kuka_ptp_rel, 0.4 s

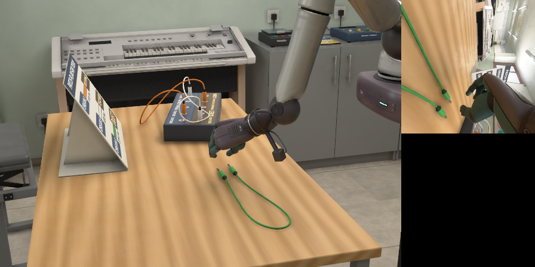R joints -22 54 -8 111 67 -45 -74, 545 -36 71, 4 -73 -68, 100 6 0, 14, tips 15 26 124, 15 67 125, 6 43 74, -10 40 66, -21 39 60. Torso joints 761. Base. Camera 872 1288 615, -19 -92 -34, -98 21 -3

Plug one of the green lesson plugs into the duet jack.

PTP_REL {A1 -0.03, A2 3.12, A3 0.24, A4 -1.34, A5 -1.48, A6 -0.89, A7 2.18}
GRIP(14.2)
